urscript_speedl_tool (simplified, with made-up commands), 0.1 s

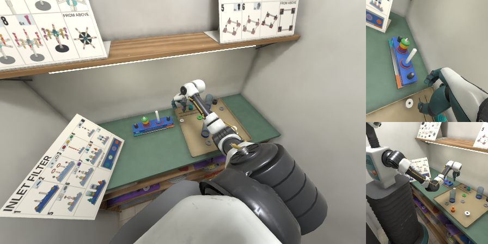R -25 577 597, 0 100 0, -86 0 51, 49, tips 15 15 124, 23 79 125, 6 79 125, -10 40 66, -21 39 60. Base. Head -38 50. Camera 720, 0 77 64, 100 0 0

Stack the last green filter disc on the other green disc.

speedl(in_tool([-0.150, -0.155, 0.089, 0.00, 0.00, 0.00]), a=5)
rq_move(124)
set_thumb([0.000, 0.000, 0.000])
set_index([0.000, 0.000, 0.000])
set_middle([0.000, 0.000, 0.000])
set_ring([0.000, 0.000, 0.000])
set_little([0.000, 0.000, 0.000])
set_base([0.000, 0.000, 0.00])
set_head([0.00, 0.00])
